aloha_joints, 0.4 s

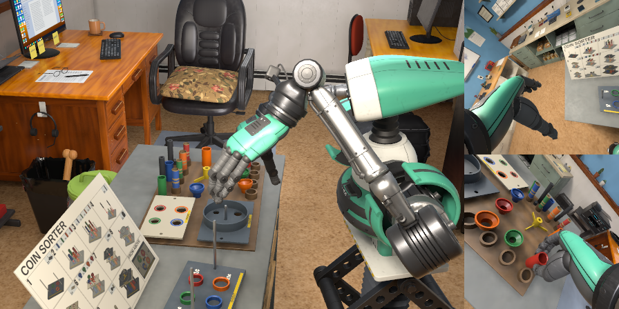R joints 88 126 -95 107 109 -45 -29, 288 -590 82, -1 0 -100, 100 3 -1, 23, tips 15 27 124, 24 64 126, 6 65 125, -10 39 62, -21 40 55. L joints 140 64 -81 96 -92 110 -136, 425 330 481, 0 -1 -100, -96 -26 0, 96, tips 15 12 123, 21 -106 124, 4 -106 125, -13 -107 122, -28 -104 102. Torso joints 267. Base. Camera 548 1185 977, -10 -89 -45, -99 11 1
[2.437, 1.111, -1.412, 1.683, -1.613, 1.925, -2.376, 1.00, 0.015, 0.012, 0.123, 0.021, -0.106, 0.124, 0.004, -0.106, 0.125, -0.013, -0.107, 0.122, -0.028, -0.104, 0.102, 1.533, 2.202, -1.652, 1.874, 1.897, -0.781, -0.514, 0.24, 0.015, 0.027, 0.124, 0.024, 0.064, 0.126, 0.006, 0.065, 0.125, -0.010, 0.039, 0.062, -0.021, 0.040, 0.055, 0.267, 0.000, 0.000, 0.000]

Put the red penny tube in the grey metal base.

[2.437, 1.111, -1.413, 1.682, -1.613, 1.924, -2.376, 1.00, 0.015, 0.012, 0.123, 0.021, -0.106, 0.124, 0.004, -0.106, 0.125, -0.013, -0.107, 0.122, -0.028, -0.104, 0.102, 1.473, 2.232, -1.442, 2.081, 1.780, -0.857, -0.195, 0.08, 0.017, 0.039, 0.121, 0.023, 0.057, 0.124, 0.006, 0.061, 0.124, -0.010, 0.040, 0.059, -0.021, 0.040, 0.053, 0.267, 0.000, 0.000, 0.000]
